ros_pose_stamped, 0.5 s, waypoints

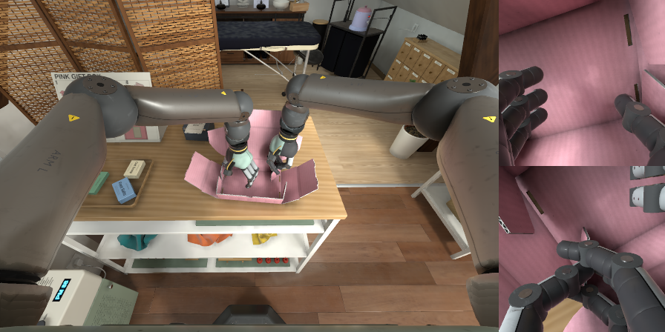R 611 -104 938, 0 11 -99, 51 85 9, 0, tips 0 2 140, 23 -12 139, 0 12 149, -23 -13 139. L 595 36 905, 0 1 -100, 45 89 1, 65, tips 0 42 145, 23 -44 147, 0 -42 147, -23 -42 147. Base. Head 0 49. Camera 132 0 1490, 66 0 -75, 0 -100 0
right_pose: {position: {x: 0.6109, y: -0.1044, z: 0.9381}, orientation: {x: -0.264, y: -0.963, z: -0.053, w: 0.016}}
right_gripper: {position: 0.0000}
right_thumb: {thumb_x: 0.0000, thumb_y: 0.0022, thumb_z: 0.1400}
right_index: {index_x: 0.0230, index_y: -0.0122, index_z: 0.1386}
right_middle: {middle_x: 0.0000, middle_y: 0.0118, middle_z: 0.1495}
right_ring: {ring_x: -0.0230, ring_y: -0.0134, ring_z: 0.1390}
left_pose: {position: {x: 0.5947, y: 0.0362, z: 0.9049}, orientation: {x: 0.232, y: 0.973, z: 0.003, w: 0.001}}
left_gripper: {position: 0.0654}
left_thumb: {thumb_x: 0.0000, thumb_y: 0.0416, thumb_z: 0.1451}
left_index: {index_x: 0.0230, index_y: -0.0444, index_z: 0.1469}
left_middle: {middle_x: 0.0000, middle_y: -0.0415, middle_z: 0.1471}
left_ring: {ring_x: -0.0230, ring_y: -0.0423, ring_z: 0.1472}
base: {forward: 0.0000, left: 0.0000, turn_left: 0.000}
head: {pan: 0.000, tilt: 0.848}

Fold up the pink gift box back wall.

right_pose: {position: {x: 0.6116, y: -0.1061, z: 0.9279}, orientation: {x: -0.264, y: -0.963, z: -0.049, w: 0.019}}
right_thumb: {thumb_x: 0.0000, thumb_y: 0.0213, thumb_z: 0.1265}
right_index: {index_x: 0.0230, index_y: -0.0130, index_z: 0.1377}
right_middle: {middle_x: 0.0000, middle_y: -0.0172, middle_z: 0.1364}
right_ring: {ring_x: -0.0230, ring_y: -0.0150, ring_z: 0.1383}
left_pose: {position: {x: 0.5757, y: 0.0488, z: 0.9548}, orientation: {x: 0.325, y: 0.945, z: 0.021, w: 0.018}}
left_gripper: {position: 0.1010}
left_thumb: {thumb_x: 0.0000, thumb_y: 0.0615, thumb_z: 0.1450}
left_index: {index_x: 0.0230, index_y: -0.0602, index_z: 0.1468}
left_middle: {middle_x: 0.0000, middle_y: -0.0598, middle_z: 0.1470}
left_ring: {ring_x: -0.0230, ring_y: -0.0599, ring_z: 0.1471}
base: {forward: -0.0002, left: -0.0001, turn_left: 0.000}
head: {pan: 0.016, tilt: 0.838}
